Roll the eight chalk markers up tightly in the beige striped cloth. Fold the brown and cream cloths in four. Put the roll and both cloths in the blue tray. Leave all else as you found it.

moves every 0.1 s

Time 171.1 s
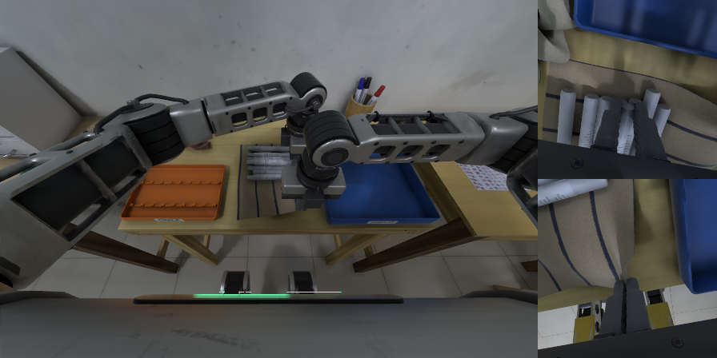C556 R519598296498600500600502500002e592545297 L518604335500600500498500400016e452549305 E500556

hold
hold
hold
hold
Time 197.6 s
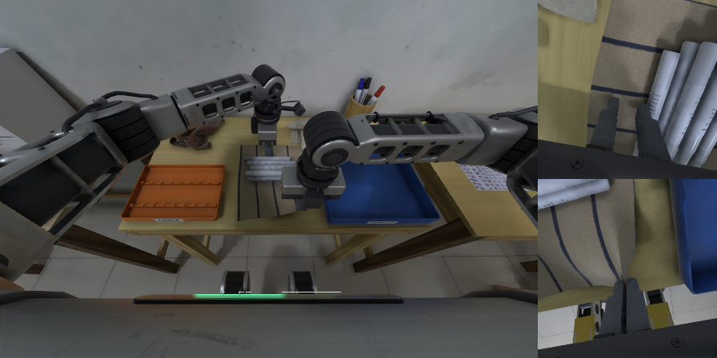C556 R519598296498600500600502500002e592545296 L499606349500600500498500400021e441548306 E500556

L498485501500498500500
R499500500500500503500 L496484498500492500500e495498501
R499500500500500506500 L493483495500486500500
R499500500500500508500 L490484491500483500500
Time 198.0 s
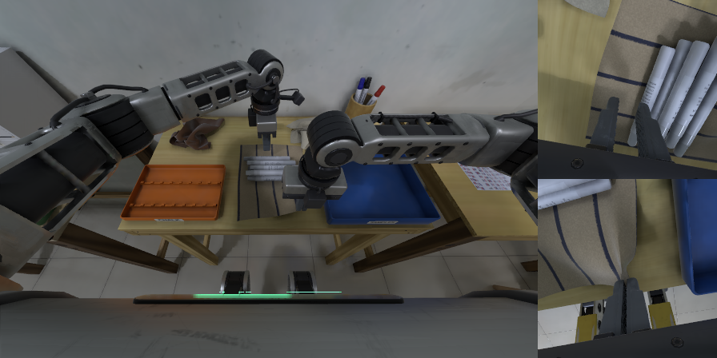C556 R519598296495600500600505500002e594545295 L497600348500600500506500400021e438546306 E500556

R498500500500501508500 L488486488500482500500
R498500500500501507500 L489491486499482500500
R498500500500500506500 L491495485499482500500
R498500501500500506500 L491497483500482500500
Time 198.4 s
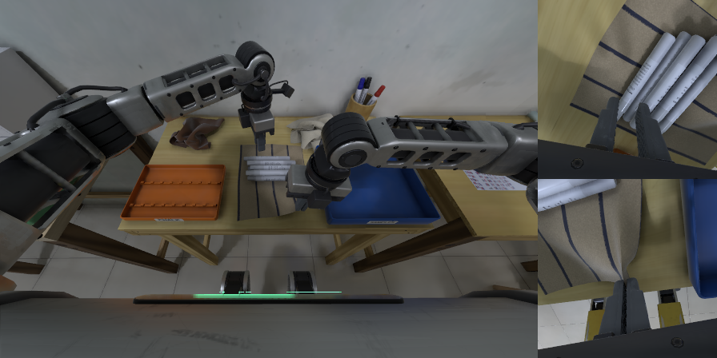C556 R518598296483599500599517499002e599546291 L492594342500600500535500406021e431547305 E500556

R498500501500500506500 L491498481500482500500
R499500500500500506500 L491499480499483500500
R499501499500500506500 L492498479499483500500
R498501500500500505500 L493499478500483501500
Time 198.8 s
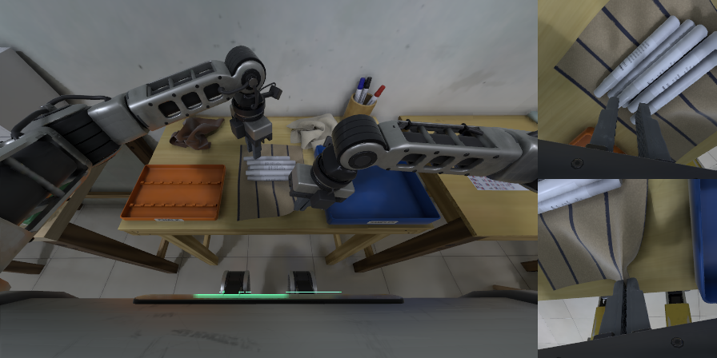C556 R517598296475597500597525499002e603547288 L489594334500600500558500419021e424549303 E500556

R498500500501500505500e507498494 L493499477500482501500e487502495
R499500501500500505500 L494499476499482500500e486497496
R499501500500500506500 L495499476499483500500
R498501500500500506500 L497500476500483500500
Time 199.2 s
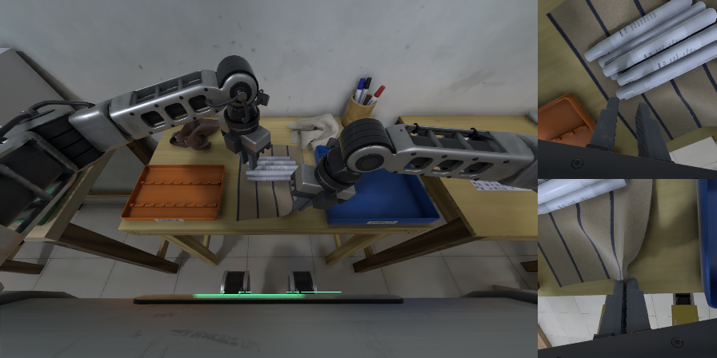C556 R517599297468595500595532499002e606547285 L486593325500600500575500434021e419549301 E500556

R498500500500500505500 L498500476500482500500e492500497
R499500501500500505500 L499502476499482500500e492495499
R499501500500500505500 L499504476499483500500e494499498
R499501500500500505500 L500507475500483500500
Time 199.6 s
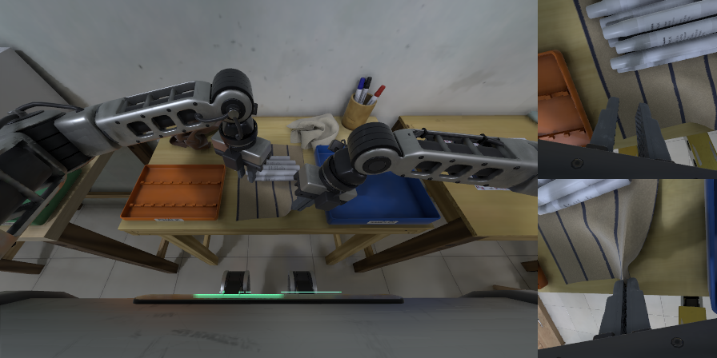C556 R516599297461592500592539499002e609548282 L485594315500600500590500456021e415549300 E500556

R498501501500500505500 L500511475500482500500
R498501501500500505500 L500514475499482500500
R499501500500500505500 L501516474499483500500
R499501500500500504500 L501517474500483500500
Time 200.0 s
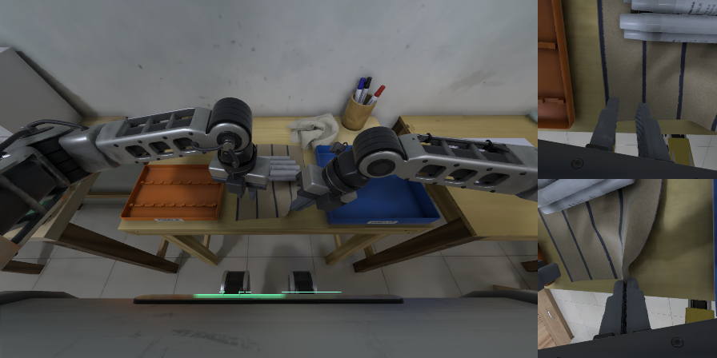C556 R515599297453589500588547499002e611548279 L485599302500600500599500484021e414555297 E500556

R499501500500500504500 L501517475500484500500
L501510484500489500500
R500500500
L500500500
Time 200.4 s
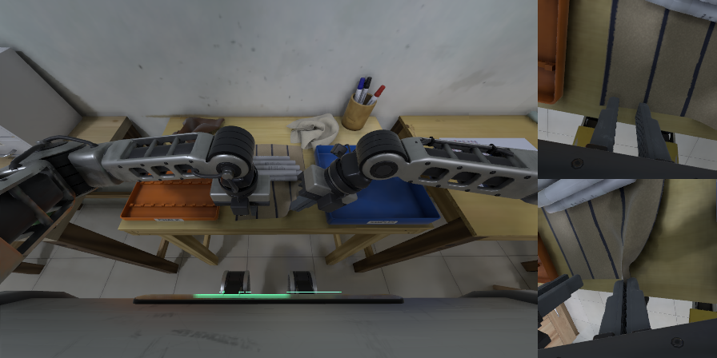C556 R515600297450587500587550499002e612549277 L486604296500600500600500500021e414559295 E500556

hold
hold
L500500500
hold
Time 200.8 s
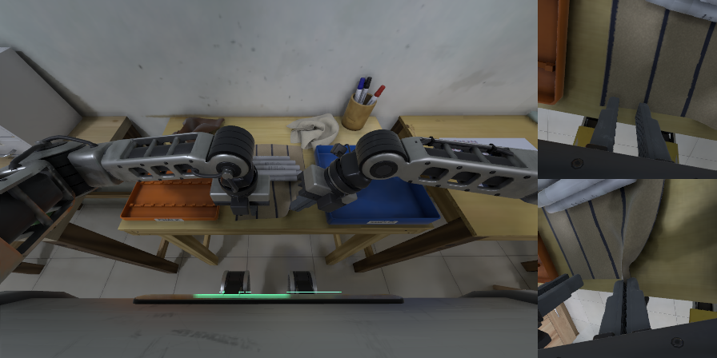C556 R515599297450587500587550499002e612549277 L486604296500600500600500500021e414559295 E500556

hold
L498504500500500500523
L496508500
L496509500
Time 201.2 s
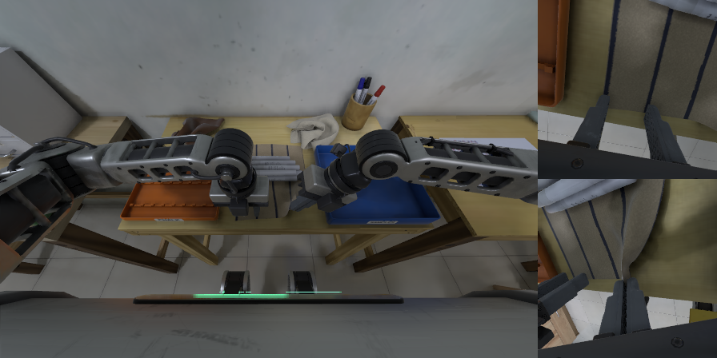C556 R515599297450587500587550499002e612549277 L485606296500600500600500500044e413560294 E500556

L497507500
L499506500
L500505500
L500504500
